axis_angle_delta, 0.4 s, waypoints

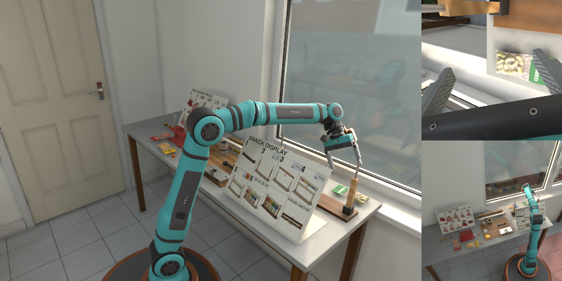R 826 -105 186, 12 -50 -86, -50 71 -49, 98. Base. Camera -15 -894 779, 28 86 -42, 95 -31 -2

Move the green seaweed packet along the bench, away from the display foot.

position: 2.1 1.7 -1.6; rotation: 0.26 -0.42 -0.87 32.7
base: 0.0 0.0 0.0
